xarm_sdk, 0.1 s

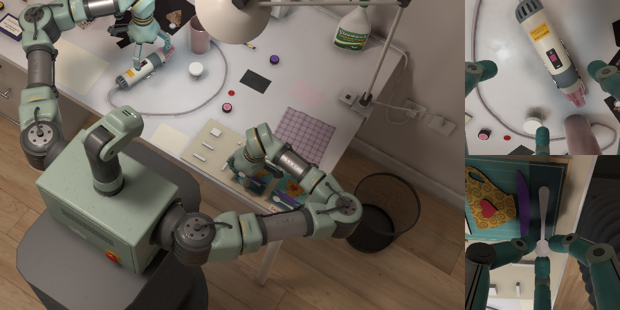R 380 -167 46, -1 15 -99, -90 42 7, 16, tips 0 -16 146, 14 8 146, -14 8 146. L 524 275 138, 0 0 -100, 26 97 0, 105, tips 0 61 147, 53 -30 147, -53 -30 146. Base. Camera -383 -464 1678, 43 19 -88, 53 -85 8
right.set_servo_cartesian([380.1, -166.7, 45.9, 175.9, 7.8, -115.7])
right.set_gripper_position(96)
right.move_thumb(0.0, -16.2, 145.9)
right.move_index(14.0, 7.9, 146.3)
right.move_middle(-13.7, 7.8, 145.9)
left.set_servo_cartesian([524.4, 274.6, 138.3, -179.8, 0.0, 165.1])
left.set_gripper_position(630)
left.move_thumb(0.0, 60.5, 147.1)
left.move_index(52.6, -30.2, 146.6)
left.move_middle(-52.7, -30.2, 146.5)
base.move(0.0, 0.0, 0.0)

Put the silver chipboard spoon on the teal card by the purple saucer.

right.set_servo_cartesian([381.3, -169.7, 34.7, 175.7, 7.8, -118.0])
right.set_gripper_position(6)
right.move_thumb(0.0, -13.4, 144.6)
right.move_index(11.6, 5.9, 145.2)
right.move_middle(-10.3, 6.1, 144.3)
left.set_servo_cartesian([524.5, 274.6, 138.2, -179.8, 0.0, 165.1])
left.set_gripper_position(627)
left.move_index(52.4, -29.9, 146.7)
left.move_middle(-52.3, -30.1, 146.5)
